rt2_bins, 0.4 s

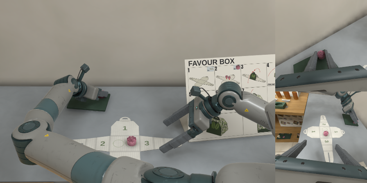R 528 285 83, -3 71 -71, 100 5 0, 128. L 799 594 33, 78 -25 -57, -30 -95 0, 33. Camera -381 216 862, 82 15 -55, 19 -98 2

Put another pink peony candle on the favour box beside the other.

0 128 128 128 128 128 128 0 120 123 158 127 128 124 197
